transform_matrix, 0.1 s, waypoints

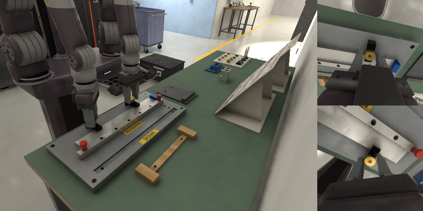R 310 -142 45, -1 0 -100, 65 -76 -1, 38. L 308 58 45, 0 0 -100, -2 100 0, 38. Base. Camera 799 -440 453, -48 69 -54, 80 60 5
right matrix: 0.760 0.650 -0.008 0.310 0.650 -0.760 0.000 -0.142 -0.006 -0.005 -1.000 0.045; gripper: 0.038
left matrix: -1.000 -0.022 -0.002 0.308 -0.022 1.000 -0.003 0.058 0.002 -0.003 -1.000 0.045; gripper: 0.038
base: 0.000 0.000 0.000

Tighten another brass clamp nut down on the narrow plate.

right matrix: 0.028 1.000 -0.001 0.310 1.000 -0.028 -0.001 -0.142 -0.001 -0.001 -1.000 0.045
left matrix: -0.655 -0.755 -0.003 0.308 -0.755 0.655 0.002 0.059 0.001 0.003 -1.000 0.046
